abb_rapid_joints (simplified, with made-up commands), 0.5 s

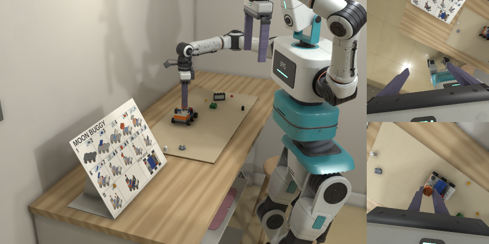R joints 76 71 -77 98 -94 90 -146, 444 -410 124, 0 1 -100, -13 -99 -1, 30. L joints 162 29 -118 85 149 -110 50, 330 174 530, 0 0 -100, 0 -100 0, 128. Torso joints 382. Base. Camera 818 1492 923, -17 -89 -42, -98 19 0
T_ROB_R: MoveAbsJ [76.0,71.3,-76.9,98.2,-94.1,90.0,-145.8], v10, fine, tool0;
T_ROB_R: g_MoveTo 30.4;
T_ROB_L: MoveAbsJ [162.1,29.4,-118.1,84.5,148.5,-110.2,50.0], v10, fine, tool0;
T_ROB_L: g_MoveTo 128.0;
Set_torso [381.9];
Set_base [0.0,0.0,0.0];

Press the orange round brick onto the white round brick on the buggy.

T_ROB_R: MoveAbsJ [75.5,71.4,-77.2,97.8,-94.7,89.5,-146.5], v20, fine, tool0;
T_ROB_R: g_MoveTo 24.2;
